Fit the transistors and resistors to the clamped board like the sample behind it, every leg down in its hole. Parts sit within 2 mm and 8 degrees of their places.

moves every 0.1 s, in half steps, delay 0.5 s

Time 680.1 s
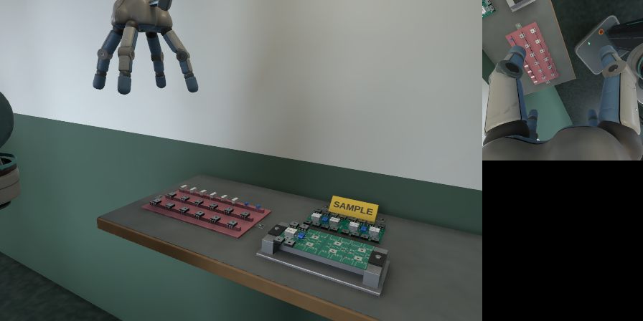C516 R453511415500600500401500511161t500407658i593500658m500593658r407500658e402455365

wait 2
R498500502
B500500499
B500500497
B500500496
R498500500 B500500496
R498500502500498500500 B500500496
R496500506 B500500495
R496500506500498500500 B500500494
R495500506500498500500 B500500493
R495500506500498500500 B500500493
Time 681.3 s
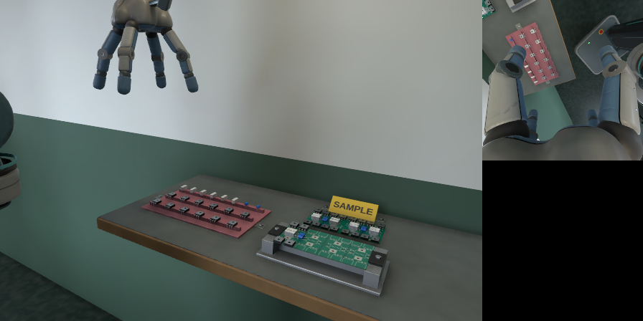C516 R453511414500600500401500511161t500407658i593500658m500593658r407500658e403455365

R493500509500498500500 B500500492
R493500511500496500500 B500500492
R493500511 B500500491
R493500511500496500500 B500500491
R491500513500496500500 B500500490
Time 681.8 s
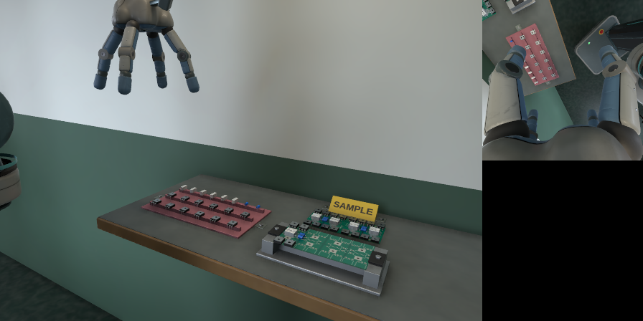C516 R454511414500600500401500512161t500407658i593500658m500593658r407500658e403455365

R489500513500496500500 B500500489
R489500513500496500500 B500500489
R491502513500496500500 B500500488
R489502517500496500500 B500500488
R489502517500496500500 B500500487
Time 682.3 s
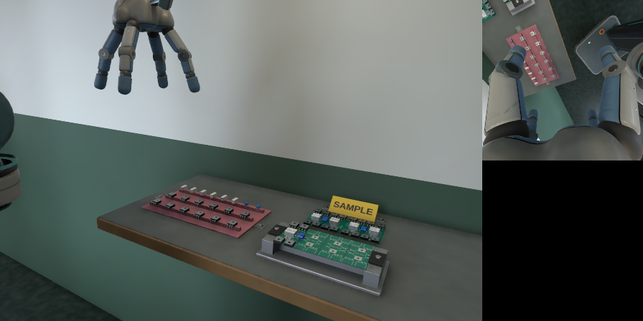C516 R454511413500600500401500512161t500407658i593500658m500593658r407500658e403455364

R487500517500494500500 B500500486
R487500517500494500500 B500500485
R487500519500494500500 B500500485
R485502519500494500500 B500500485
R485502519500494500500 B500500485
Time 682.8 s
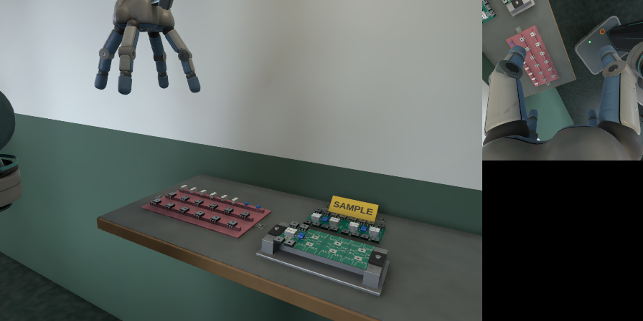C516 R455511413500600500401500513161t500407658i593500658m500593658r407500658e404455364

R484500521500494500500 B500500484
R484500521500494500500 B500500483
R486500521500494500500 B500500482
R486502521500494500500 B500500482
R484502523500492500500 B500500482
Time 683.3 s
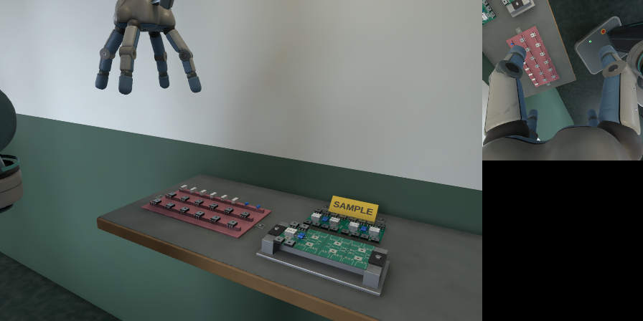C516 R455511412500600500401500513161t500407658i593500658m500593658r407500658e405455363

R482502526500492500500 B500500482
R480500526500492500500 B500500481
R482502526500492500500 B500500480
R482502526502492500500 B500500480
R482502526502492500500 B500500480
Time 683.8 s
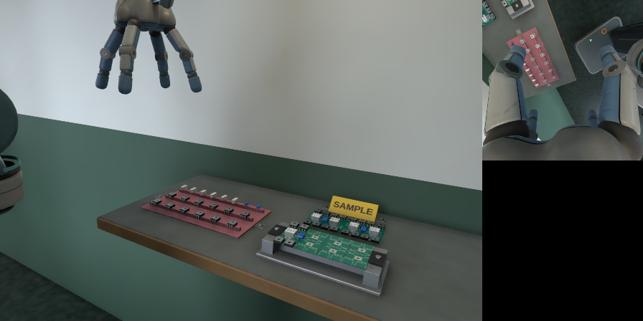C516 R456511411500600500401500514161t500407658i593500658m500593658r407500658e406455362

R480500528500492500500 B500500479
R480502528500492500500 B500500478
R480502528500492500500 B500500478
R478502528500492500500 B500500478
R478502530500490500500 B500500478
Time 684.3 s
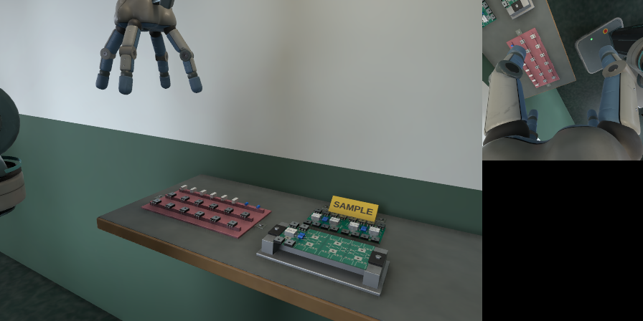C516 R456511411500600500401500514161t500407658i593500658m500593658r407500658e407455360

R478502532500490500500 B500500478
R478500532500490500500 B500500478
R478500530500492500500 B500500477
R478502530500492500500 B500500477
R478502530500490500500 B500500476
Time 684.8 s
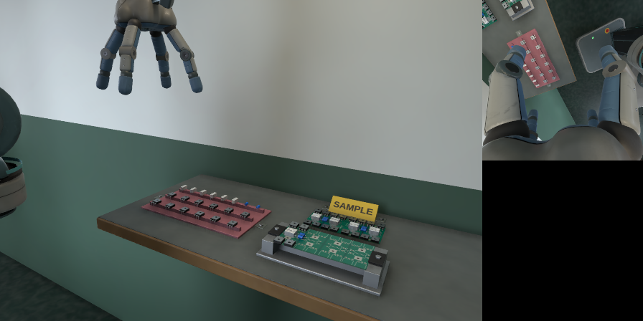C516 R456511411500600500401500515161t500407658i593500658m500593658r407500658e408455359

R478502532500490500500 B500500476
R478502532500490500500 B500500476
R476502532500490500500 B500500476
R477502534500490500500 B500500476
R477502534500490500500 B500500476
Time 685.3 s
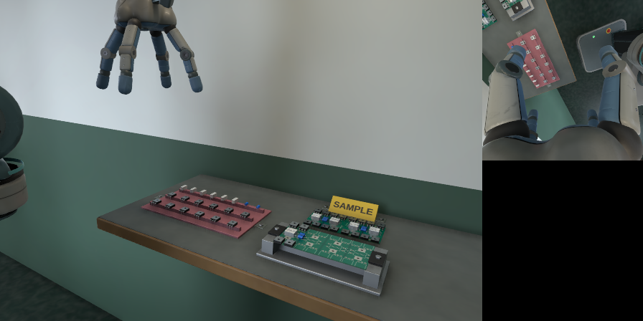C516 R456511410500600500401500515161t500407658i593500658m500593658r407500658e409455358

R477502534500490500500 B500500476
R476502532500490500500 B500500475
R476502532500490500500 B500500475
R477502534502490500500 B500500475
R477502534502490500500 B500500476
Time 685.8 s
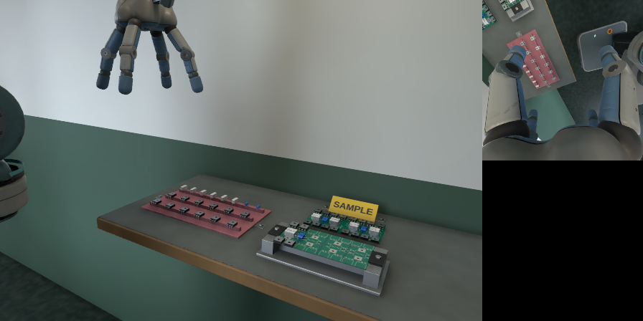C516 R456511410500600500401500515161t500407658i593500658m500593658r407500658e410455357

R477502534500490500500 B500500475
R477502534500490500500 B500500475
R477502534500490500500 B500500475
R474502532500490500500 B500500476
R475502534500490500500 B500500475
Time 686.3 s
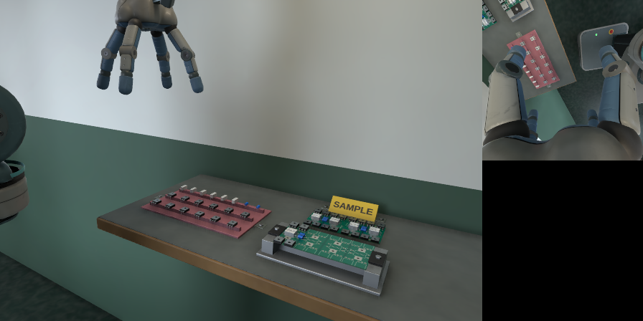C516 R457511410500600500401500515161t500407658i593500658m500593658r407500658e412455355

R477502534500490500500 B500500475
R477502534500490500500 B500500475
R477502534500490500500 B500500476
R477502534500488500500 B500500476
R477502534500488500500 B500500476
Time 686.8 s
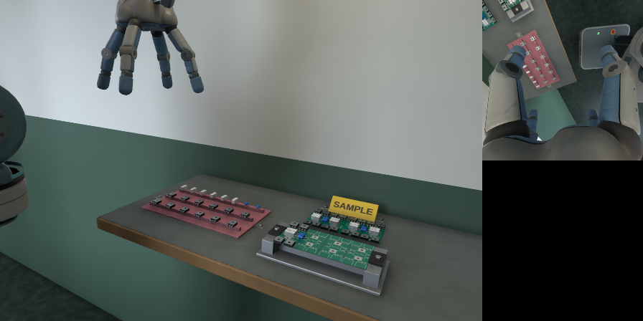C516 R457511410500600500401500516161t500407658i593500658m500593658r407500658e413455354

R477500534500490500500 B500500476
R476500532500490500500 B500500476
R476502532502490500500 B500500476
R478502532502490500500 B500500477
R476502532500490500500 B500500477
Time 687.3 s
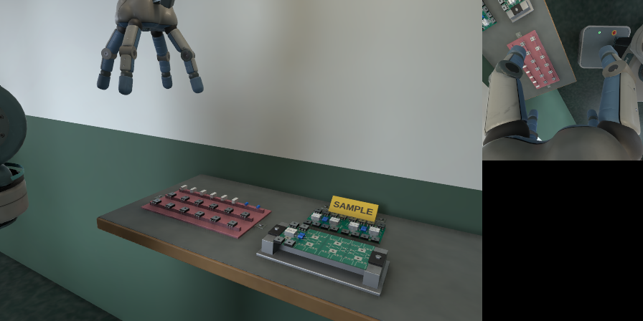C516 R457511410500600500401500516161t500407658i593500658m500593658r407500658e415455353

R477502534500490500500 B500500477
R478502532500492500500 B500500477
R478502530500492500500 B500500478
R478502532500490500500 B500500478
R478500532500490500500 B500500478
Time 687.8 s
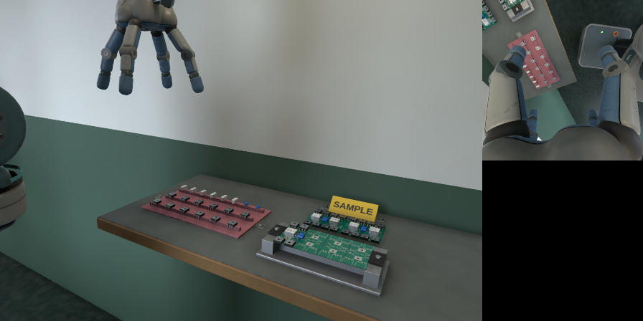C516 R457511410500600500401500515161t500407658i593500658m500593658r407500658e416455352

R478502530500490500500 B500500478
R478502528500492500500 B500500479
R478502530500492500500 B500500480
R480500530500490500500 B500500480
R482500530502490500500 B500500480
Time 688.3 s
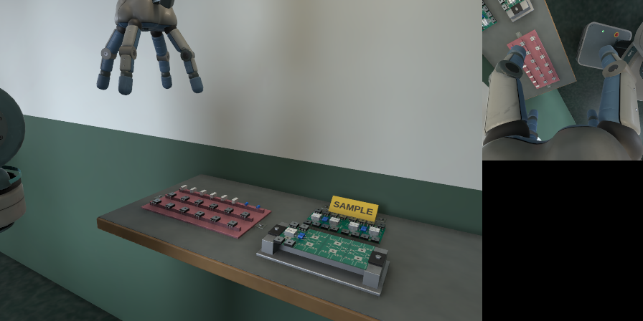C516 R456511410500600500401500515161t500407658i593500658m500593658r407500658e417455351

R482502528502492500500 B500500480
R480502526500492500500e493500515 B500500481
R480502528500492500500e493500515 B500500481
R480500528500492500500e495498514 B500500482
R482498524500492500500 B500500482
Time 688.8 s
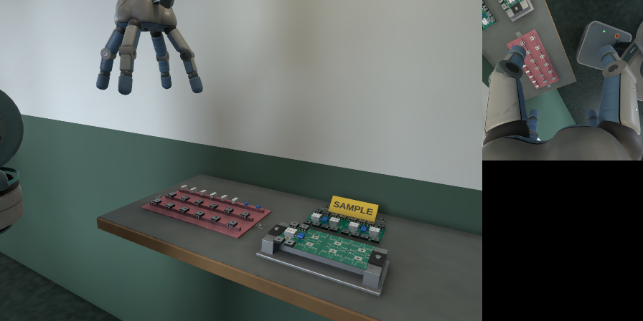C516 R456511410500600499401500515161t500407658i593500658m500593658r407500658e419455351

R484498523500494500500 B500500483
R484500525500494500500 B500500483
R484502523500492500500 B500500484
R482502524500492500500 B500500484
R484500521500494500500 B500500485
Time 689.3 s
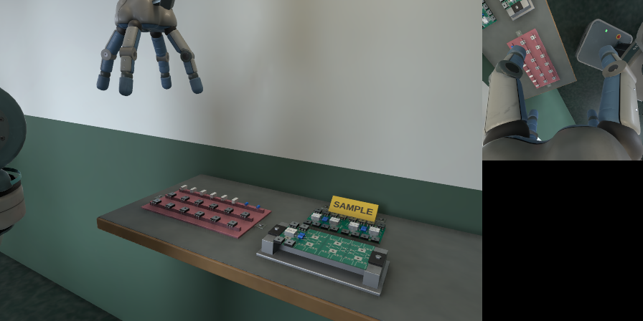C516 R456511411500600500401500515161t500407658i593500658m500593658r407500658e418455350

R486500521500494500500 B500500486
R486500521500494500500 B500500486
R486502521500494500500 B500500486
R485502519500494500500e493500513 B500500487
R487500517500494500500e491500513 B500500488
